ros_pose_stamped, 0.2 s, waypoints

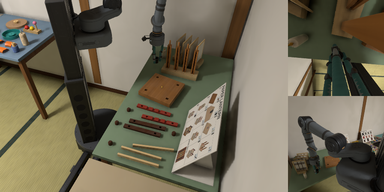R 465 62 64, 1 0 -100, 33 -95 0, 38. Base. Camera 46 -1245 999, 18 70 -69, 97 -24 0
pose: {position: {x: 0.4653, y: 0.0617, z: 0.0639}, orientation: {x: -0.986, y: -0.165, z: -0.004, w: 0.000}}
gripper: {position: 0.0382}
base: {forward: 0.0000, left: 0.0000, turn_left: 0.000}

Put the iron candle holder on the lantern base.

pose: {position: {x: 0.4492, y: 0.0181, z: 0.0850}, orientation: {x: -0.964, y: -0.265, z: 0.001, w: 0.001}}
gripper: {position: 0.0297}
base: {forward: -0.0005, left: -0.0005, turn_left: 0.000}
